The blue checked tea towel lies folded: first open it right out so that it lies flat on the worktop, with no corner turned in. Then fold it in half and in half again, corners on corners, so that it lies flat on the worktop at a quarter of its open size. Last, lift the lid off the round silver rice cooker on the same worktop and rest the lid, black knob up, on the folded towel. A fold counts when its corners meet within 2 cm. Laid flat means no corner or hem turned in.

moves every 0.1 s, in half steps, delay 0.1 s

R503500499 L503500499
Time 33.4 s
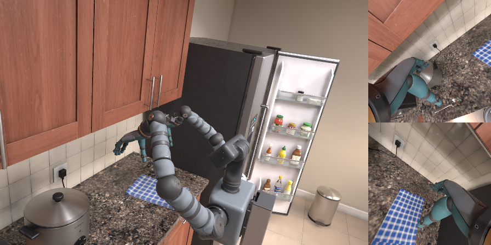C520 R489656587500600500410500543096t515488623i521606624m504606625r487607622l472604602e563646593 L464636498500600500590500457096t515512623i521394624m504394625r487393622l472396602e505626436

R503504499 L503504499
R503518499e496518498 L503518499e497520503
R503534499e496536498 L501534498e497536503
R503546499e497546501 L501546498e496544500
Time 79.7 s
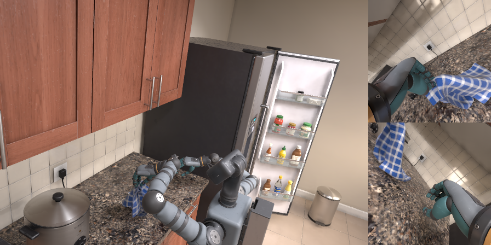C520 R518713600449585510415451478031t515524624i521570625m504570626r488571622l473573609e624702594 L469683529469595509591532473000t516466624i521450625m503451626r487452622l472451609e494652452

R459504431525478502500 L490426513505508513500e513484505
R463504433524480504500 L495430507505510513500e512486498
R466504436526482506500 L497432501505510513500e510488496
R468506437525484508500 L497432497506508511500e510488496
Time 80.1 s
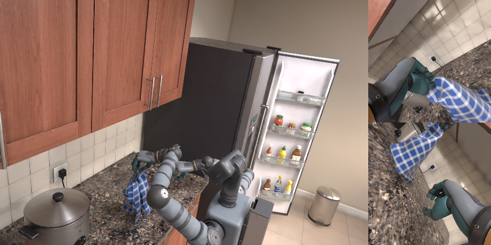C520 R509714586446582518421457456031t515524624i521570625m504570626r488571622l473573609e617695598 L467667533460591514585542469000t516466624i521450625m503451626r487452622l472451609e497649452

R469506439523484507500 L497434497504508510500e510488496
R469506439523484507500 L498434499504510510500e510488498
R469506439523484507500 L498434499504510510500e511490500
R472506443522484505500 L497440497504508510500e509492499
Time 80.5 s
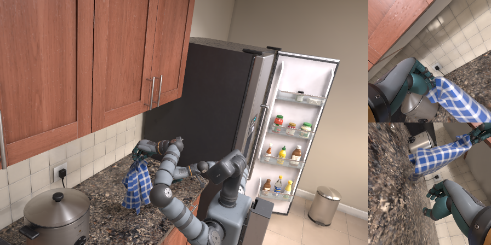C520 R501715573439575526429463440031t515524624i521570625m504570626r488571622l473573609e607688602 L465652533455587520579549465000t516466624i521450625m503451626r487452622l472451609e500646451

R484504465514490504500 L500462496
R496500488
hold
R501498498
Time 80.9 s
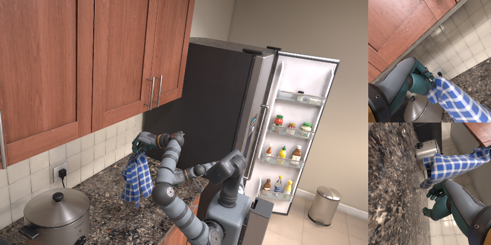C520 R498716568436572528434467433031t515524624i521570625m504570626r488571622l473573609e602686603 L465645533452585522577553463000t516466624i521450625m503451626r487452622l472451609e501645451

L501500498502500501500
hold
hold
hold
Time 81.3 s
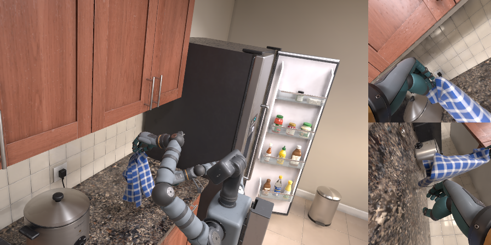C520 R498716568436572528434467433031t515524624i521570625m504570626r488571622l473573609e602686603 L465645533452585523577553464000t516466624i521450625m503451626r487452622l472451609e501645451

hold
hold
hold
hold
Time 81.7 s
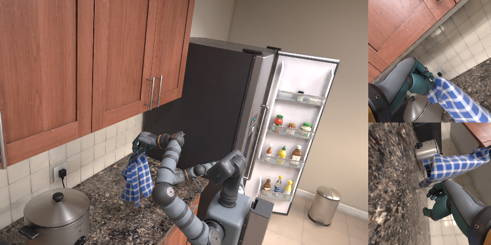C520 R498716568436572528434467433031t515524624i521570625m504570626r488571622l473573609e602686603 L465645533452585523577553464000t516466624i521450625m503451626r487452622l472451609e501645451

hold
hold
hold
hold
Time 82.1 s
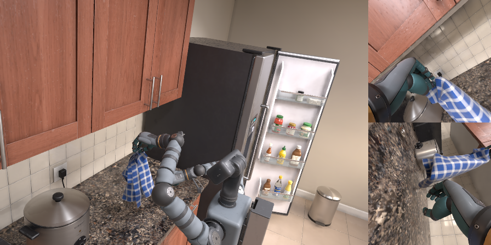C520 R498716568436572528434467433031t515524624i521570625m504570626r488571622l473573609e602686603 L465645533452585523577553464000t516466624i521450625m503451626r487452622l472451609e501645451

hold
hold
hold
hold
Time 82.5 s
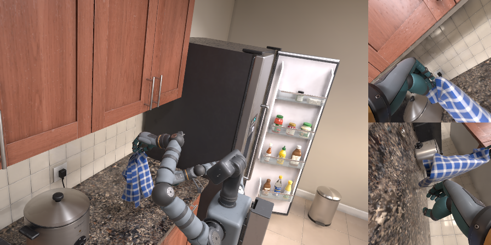C520 R498716568436572528434467433031t515524624i521570625m504570626r488571622l473573609e602686603 L465645533452585523577553464000t516466624i521450625m503451626r487452622l472451609e501645451

R503494497 L502496496
R503486497e497486501 L502486496e500488500
R501474498e496472500 L502472494e498474499
R501462498e496460500 L502462494e497464501
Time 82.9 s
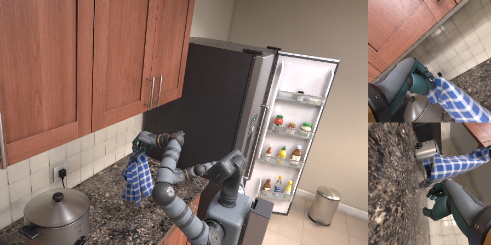C520 R498714568436572528434467433031t515524624i521570625m504570626r488571622l473573609e603685603 L465644533452585523577553464000t516466624i521450625m503451626r487452622l472451609e501644451

R502452496e496456500 L502454496e498460504
R502448496e496454500 L502448496e502458505
R501454498e497458501 L502454496e500460504
R501458498e497460501 L502460496e499462502
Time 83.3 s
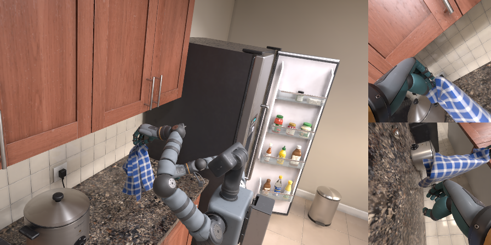C520 R498703568436571528434467433031t515524624i521570625m504570626r488571622l473573609e602674603 L465633533452585523577553464000t516466624i521450625m503451626r487452622l472451609e501633452

R501460498e497460501 L502460496e499462502
R502462496e497460501 L502460496e497462501
R502458496e497458501 L502456496e497460503
R502456496e497456501 L502456496e497460501
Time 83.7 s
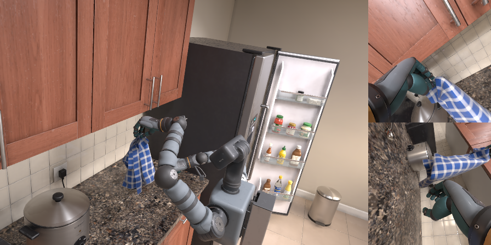C520 R498694568436572528434467433031t515524624i521570625m504570626r488571622l473573609e602665603 L465624533452585523577553464000t516466624i521450625m503451626r487452622l472451609e501624452

R502456496e497456501 L502458496e499460502
R502460496e497458501 L502460496e499462502
R502462496e497460501 L502462496e497462501
R501458498e497458501 L502458496e497460501
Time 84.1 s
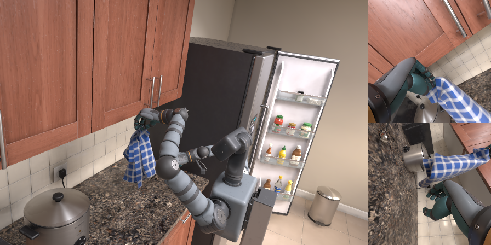C520 R498686568436572528434467433031t515524624i521570625m504570626r488571622l473573609e602658603 L465616533452585523577553464000t516466624i521450625m503451626r487452622l472451609e501617452

R501458498e497456501 L502458496e497460501
R502456496e497456501 L502458496e499460502
R502462496e497458501 L502462496e497462501
R502472496e497460501 L502470494e494464498
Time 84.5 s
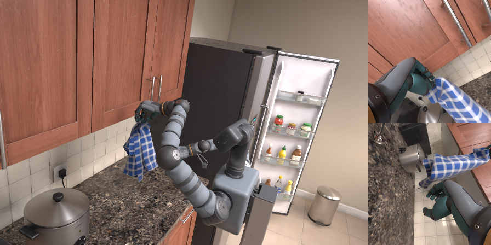C520 R498677568436571528434467433031t515524624i521570625m504570626r488571622l473573609e602649603 L465607533452585523577553464000t516466624i521450625m503451626r487452622l472451609e501607452

R502484496e497474501 L502484494e494478498
hold
hold
hold
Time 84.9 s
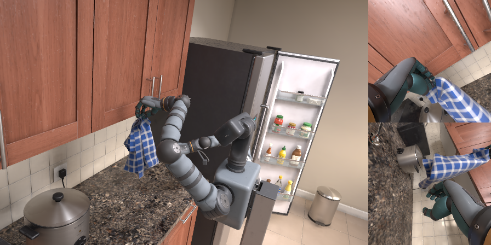C520 R498673568436572528434467433031t515524624i521570625m504570626r488571622l473573609e602643603 L465603533452585523577553464000t516466624i521450625m503451626r487452622l472451609e501602451

hold
hold
R493518486514496504500t500496500i500504500m500504500r500504500l500504500
R485540474525490508500t500490500i500510500m500510500r500509500l500509500 L502498496
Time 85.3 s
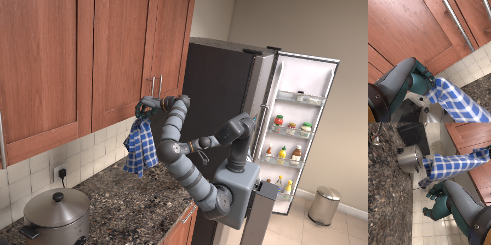C520 R498673568436571528434467433031t515524624i521570625m504570626r488571622l473573609e602643603 L465603533452585523577553464000t516466624i521450625m503451626r487452622l472451609e501602451

R482546466528488510500t500485500i500514500m500514500r500513500l500514500
R482544466528488510500i500512500m500512500r500511500l501509500
R481542462530488510500r500507500
R479538457530488512500l500502500
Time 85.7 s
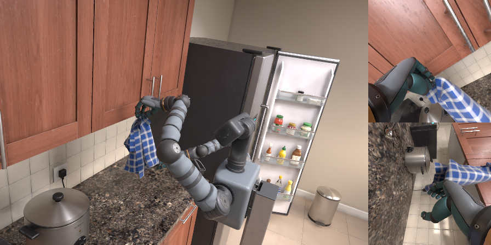C520 R493684561428559537442479421060t515510624i521584625m504584626r488584622l473586609e589646605 L465603533452585523577553464000t516466624i521450625m503451626r487452622l472451609e501602451

R474534448528488516500
R471530440525490519500
R470526436525490519500e410532482
R470524436525490519500
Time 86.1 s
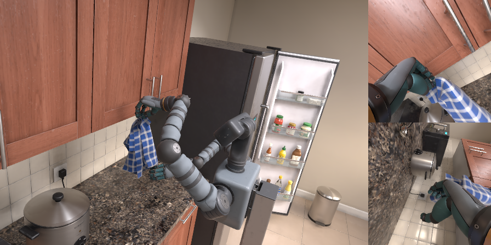C520 R487690552420545541450489414063t515508624i521586625m504586626r488586622l473588609e576651604 L465603533452585523577553464000t516466624i521450625m503451626r487452622l472451609e501602451

R472518436523490518500
R474512437520492515500
R474506442514494512500
R476500442509494510500e442516463
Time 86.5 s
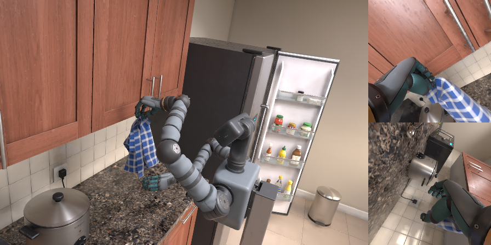C520 R479694537412525541457499410063t515508624i521586625m504586626r488586622l473588609e555660595 L465603533452585523577553464000t516466624i521450625m503451626r487452622l472451609e501603451

R478498443507496509500e444510462
R480498448505496509500e453510463
R489498469
R498498488502498501500
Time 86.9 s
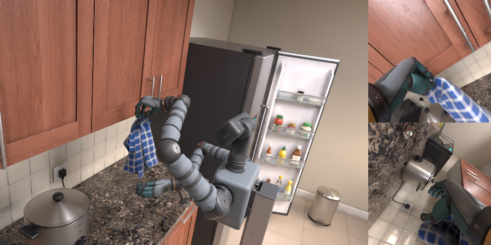C520 R474693525410518539460500408063t515508624i521586625m504586626r488586622l473588609e545662588 L465603533452585523577553464000t516466624i521450625m503451626r487452622l472451609e501602451

R503498499
hold
hold
hold
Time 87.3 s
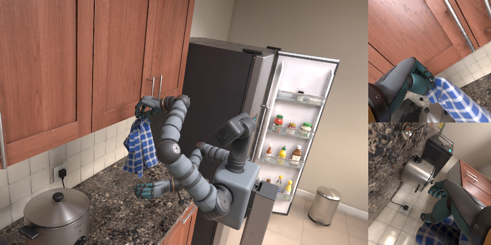C520 R474693525410517539460501408063t515508624i521586625m504586626r488586622l473588609e545662588 L465603533452585523577553464000t516466624i521450625m503451626r487452622l472451609e501602451

R502500501
hold
hold
hold
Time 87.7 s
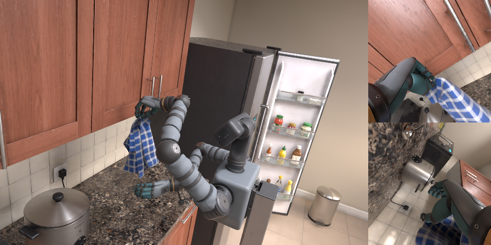C520 R474693525410517539460501408063t515508624i521586625m504586626r488586622l473588609e546662588 L465603533452585523577553464000t516466624i521450625m503451626r487452622l472451609e501602451

hold
hold
hold
hold
hold
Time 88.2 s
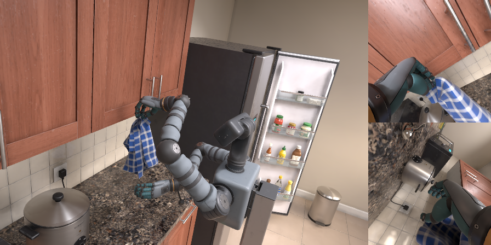C520 R474693525410518539460501408063t515508624i521586625m504586626r488586622l473588609e546662589 L465603533452585523577553464000t516466624i521450625m503451626r487452622l472451609e501602451

hold
hold
hold
R502480496
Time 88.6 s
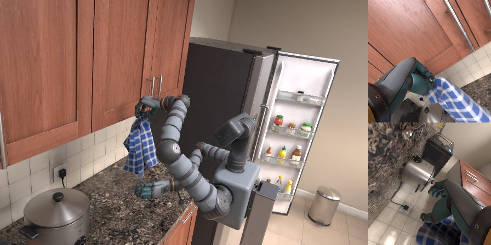C520 R474693525410518539460501408063t515508624i521586625m504586626r488586622l473588609e546662589 L465603533452585523577553464000t516466624i521450625m503451626r487452622l472451609e501602451

R500462494
R499454493
R497456492
R496456494
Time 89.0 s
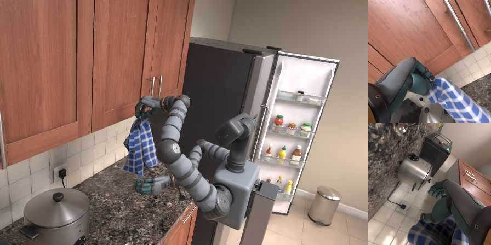C520 R473685524410518539460501408063t515508624i521586625m504586626r488586622l473588609e544656588 L465603533452585523577553464000t516466624i521450625m503451626r487452622l472451609e501602451

R498458495
R500474496
hold
R503498499
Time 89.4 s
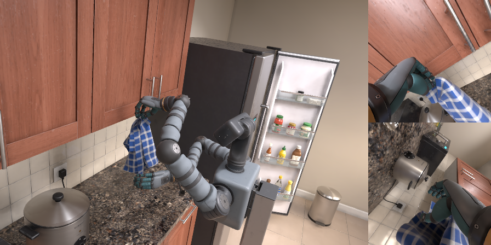C520 R472679523410518539461501408063t515508624i521586625m504586626r488586622l473588609e544652588 L465603533452585523577553464000t516466624i521450625m503451626r487452622l472451609e501602451

hold
R502498501499502502500
R499500502499514502500e483502484
R496502505500528500500
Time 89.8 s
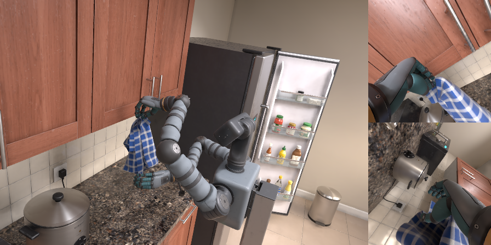C520 R472679524411517543456500410063t515508624i521586625m504586626r488586622l473588609e542653587 L465603533452585523577553464000t516466624i521450625m503451626r487452622l472451609e501602451

R495502502500532500500
R495502502500532500500
R496498505500530500500
R498494506500526500500e473500465
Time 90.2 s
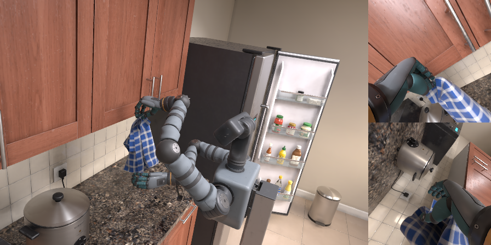C520 R471679526424518563436500423063t515508624i521586625m504586626r488586622l473588609e534656578 L465603533452585523577553464000t516466624i521450625m503451626r487452622l472451609e501602451

R500482504502514501500
R503472503
R505466504
R505470504
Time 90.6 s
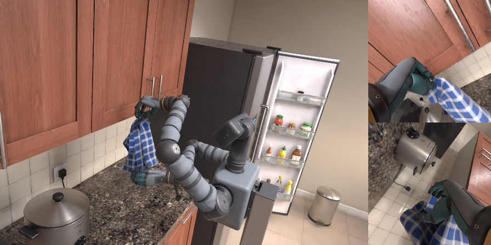C520 R470675527428517568431501427063t515508624i521586625m504586626r488586622l473588609e532654575 L465603533452585523577553464000t516466624i521450625m503451626r487452622l472451609e501603451

R502480501
hold
hold
hold
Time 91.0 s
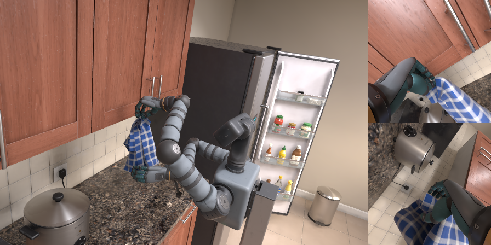C520 R470672527428517567432501427063t515508624i521586625m504586626r488586622l473588609e533651576 L465603533452585523577553464000t516466624i521450625m503451626r487452622l472451609e501602451

R504500502
Rt500504500i500496500m500496500r500497500l500496500
R505500504t500506500i500495500m500495500r500495500l500495500
R506500507i500495500m500495500l500495500
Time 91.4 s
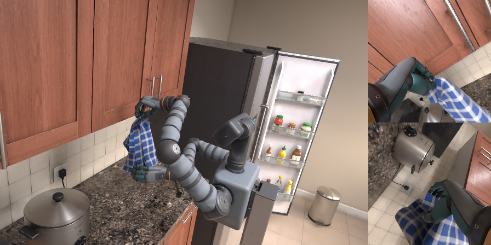C520 R471672527428517567432500427057t515511624i521583625m504583626r488583622l473584609e533651576 L465603533452585523577553464000t516466624i521450625m503451626r487452622l472451609e501602451

Rt500505500i500495500m500495500r500495500l500495500
Rt500504500i500495500m500495500r500495500l500495500
Rt500504500i500495500m500494500r500495500l500495500
Rt500504500i500495500m500494500r500495500l500495500
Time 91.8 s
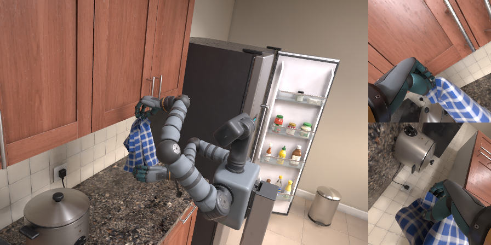C520 R471672528428517567432501427045t515517624i521577625m504576626r488577622l473578609e533651577 L465603533452585523577553464000t516466624i521450625m503451626r487452622l472451609e501602451

Rt500504500i500495500m500494500r500495500l500495500
Rt500504500i500495500m500494500r500495500l500495500
Rt500504500i500495500m500494500r500494500l500495500
Rt500504500i500495500m500494500r500494500l500495500
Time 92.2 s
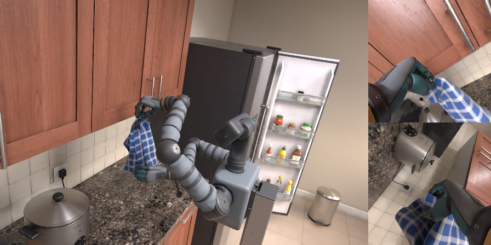C520 R471672528428517567432501427035t515521624i521571625m504570626r488572622l473572609e533651577 L465603533452585523577553464000t516466624i521450625m503451626r487452622l472451609e501602451

Rt500504500i500495500m500494500r500494500l500495500
Rt500504500i500495500m500494500r500494500l500495500
Rt500504500i500495500m500494500r500494500l500495500
Rt500504500i500495500m500494500r500494500l500495500
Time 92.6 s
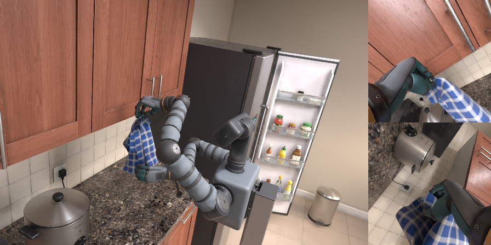C520 R471672528428517567432501427022t515526624i521564625m504561626r488563622l472565609e533651577 L465603533452585523577553464000t516466624i521450625m503451626r487452622l472451609e501602451

Rt500505500i500495500m500494499r500494500l500495500
Rt500505500i500495500m500494499r500494500l500495500
Rt500505500i500495500m500494500r500494500l500495500
Rt500505500i500495500r500494500l500495500
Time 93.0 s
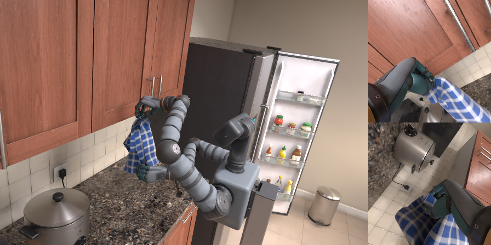C520 R471672528428517567432501427010t515531624i521558625m504554625r488556622l472559609e533651577 L465603533452585523577553464000t516466624i521450625m503451626r487452622l472451609e501602451

Rt500505500i500495500m500495500r500494500l500495500
Rt500505500i500495500m500495500r500494499l500494500
Rt500505500i500494500m500495500r500495499l500494500
Rt500505500i500494499l501495500
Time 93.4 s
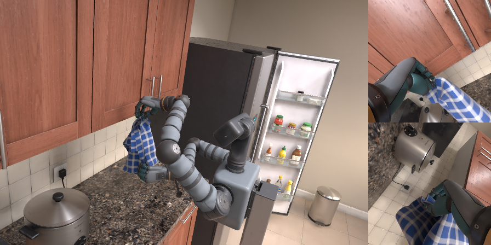C520 R471672528428517567432501427000t515536625i521553626m504549626r487549622l472553609e533651577 L465603533452585523577553464000t516466624i521450625m503451626r487452622l472451609e501602451

Rt500506500i500494499
Rt500508500
Rt501512497i499493498m500496498
Rt503528488i498485494m501492495
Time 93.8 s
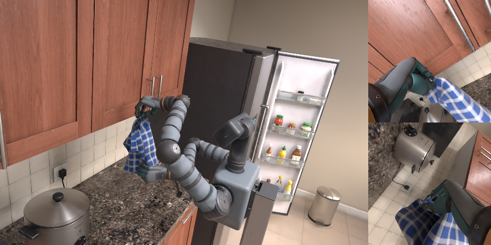C520 R471672528428517567432501427000t515537626i522550626m504548626r487547621l473549609e533651577 L465603533452585523577553464000t516466624i521450625m503451626r487452622l472451609e501602451

Rt505541478i497478489m501488493
Rt506543475i496476488m502487493
hold
Rm500487492
